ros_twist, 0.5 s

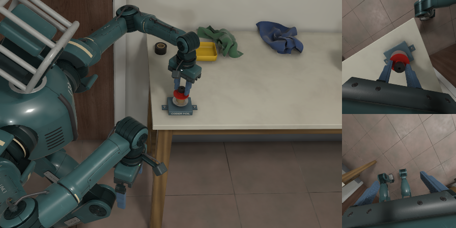R 391 -143 208, 0 0 -100, 0 -100 0, 110. L 383 398 98, -1 1 -100, -94 34 1, 35. Base. Camera 639 -820 1205, -16 69 -71, 95 30 8

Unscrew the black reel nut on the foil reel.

right_twist: {linear: {x: 0.000, y: 0.000, z: 0.000}, angular: {x: 0.00, y: 0.00, z: 0.00}}
right_gripper: {position: 0.110}
left_twist: {linear: {x: 0.000, y: 0.000, z: 0.000}, angular: {x: -0.01, y: 0.01, z: -0.52}}
left_gripper: {position: 0.023}
cmd_vel: {linear: {x: 0.000, y: 0.000}, angular: {z: 0.000}}
